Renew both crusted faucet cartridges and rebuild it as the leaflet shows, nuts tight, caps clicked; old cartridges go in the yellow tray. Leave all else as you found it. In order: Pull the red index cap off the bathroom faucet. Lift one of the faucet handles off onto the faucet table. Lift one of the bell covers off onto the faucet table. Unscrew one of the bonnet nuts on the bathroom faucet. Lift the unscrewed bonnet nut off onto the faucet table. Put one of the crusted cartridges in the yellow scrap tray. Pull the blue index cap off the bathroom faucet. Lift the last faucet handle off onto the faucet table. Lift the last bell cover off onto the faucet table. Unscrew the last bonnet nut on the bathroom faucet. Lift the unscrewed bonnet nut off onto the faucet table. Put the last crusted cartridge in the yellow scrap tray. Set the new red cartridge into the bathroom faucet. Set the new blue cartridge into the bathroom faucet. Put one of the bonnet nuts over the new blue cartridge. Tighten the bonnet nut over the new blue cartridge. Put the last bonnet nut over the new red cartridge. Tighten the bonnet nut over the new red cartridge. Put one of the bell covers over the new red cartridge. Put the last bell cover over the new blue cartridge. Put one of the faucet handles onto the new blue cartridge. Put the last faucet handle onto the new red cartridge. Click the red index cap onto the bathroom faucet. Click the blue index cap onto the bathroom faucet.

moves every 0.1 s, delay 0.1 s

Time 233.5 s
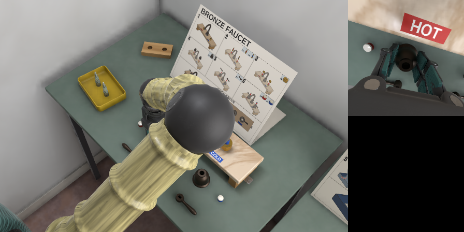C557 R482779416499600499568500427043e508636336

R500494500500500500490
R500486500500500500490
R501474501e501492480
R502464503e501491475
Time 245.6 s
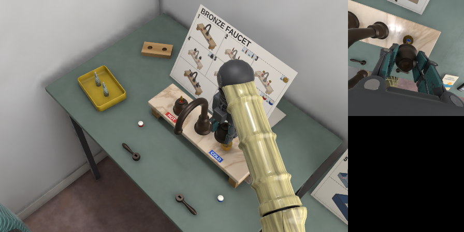C557 R534736394499600499568500427043e550698276

R506525506
R502535502
R500533500
R499523500
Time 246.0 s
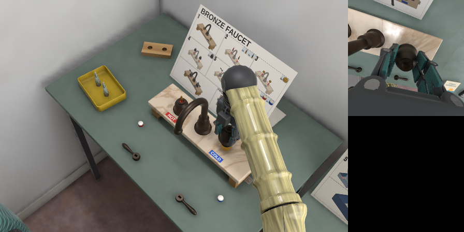C557 R537747397499600499568500427043e550698278

R499512500
hold
hold
hold
hold
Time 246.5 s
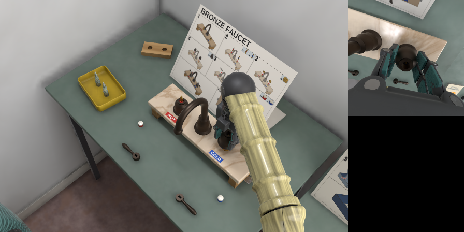C557 R537751397499600500568500427043e551700278

hold
R499501500
R499503500
R499505500
R500505500
R500505500
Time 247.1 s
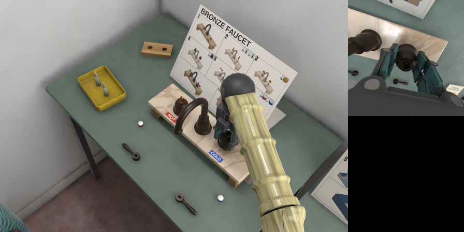C557 R537752397499600500568500427043e551700278

R499505500
R499506500
R499505500
R499505500
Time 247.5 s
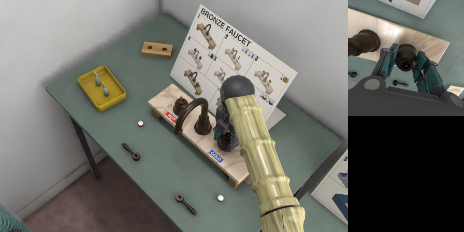C557 R537755397499600500568500427043e551701278

R499505500
R500505500
R500505500
R499506500
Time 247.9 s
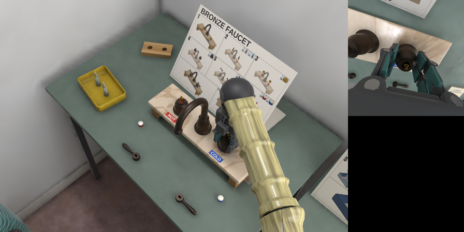C557 R537757397499600500568500427043e551702277

R499506500
R499505500
R499505500
R499504500
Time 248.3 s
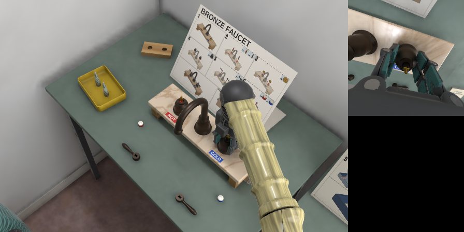C557 R537759397499600500568500427043e551702277

R499503500
R499501500
hold
hold
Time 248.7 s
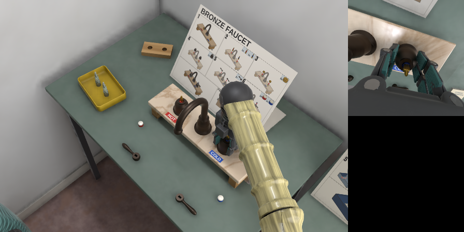C557 R537760397499600500568500427043e551702277

R499501500499500500515
hold
hold
hold
R500496500
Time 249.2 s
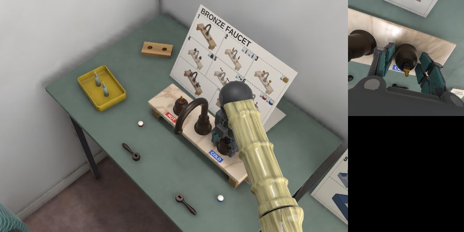C557 R537760397499600499568500427059e551702278

R499487500e500500499
R498475500500499500500
R498465499500498500500
R495463495500494500500
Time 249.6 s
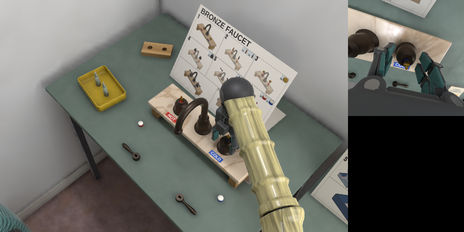C557 R537755397499600499568500427059e551701278

R489472490500488500500
R482486483500479500500
R474500475500469500500
R470513471500464500500
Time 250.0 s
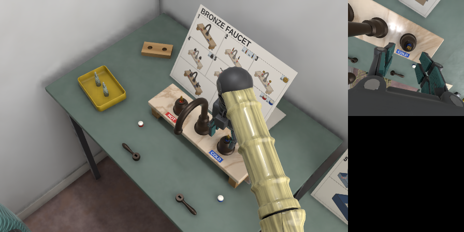C557 R533742393499600500581500441058e551701275

R470524471500464500500
R470532472499464500500
R470535473499464500500
R470534472499465501500
